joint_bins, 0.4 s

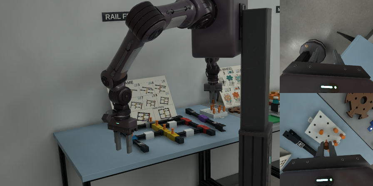R joints 15 86 -70 76 -36 8 -17, 246 -607 96, 0 0 -100, -99 -17 0, 15. L joints 57 85 -99 111 -50 -17 10, 299 394 152, 0 0 -100, 98 -17 0, 44. Torso joints 900. Base. Camera -315 1323 602, 48 -85 -21, -87 -48 -6

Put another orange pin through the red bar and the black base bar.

147 114 144 147 96 97 141 0 128 128 128 128 128 128 128 103 128 128 128 128
